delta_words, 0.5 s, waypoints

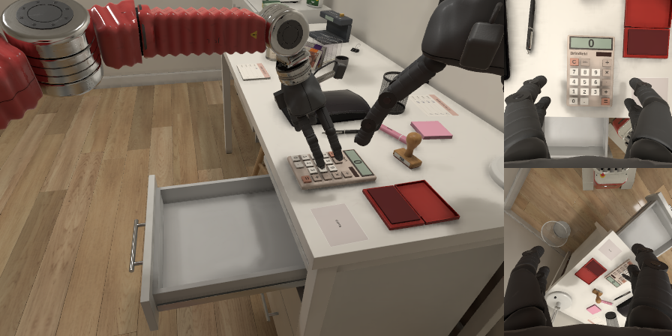R 196 189 286, 0 100 0, -83 0 55, 126, tips 18 -74 147, 18 74 147, -18 74 147, -18 -74 147. L 137 367 585, 37 93 7, 20 -1 -98, 124, tips 18 70 147, 18 -70 147, -18 -70 147, -18 70 147. Camera 1191, 1 60 80, 100 -1 0

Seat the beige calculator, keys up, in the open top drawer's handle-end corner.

R up 1 L right 28 down 36 away 1 tipaway 0 close 1i500499500m500499500r500501500
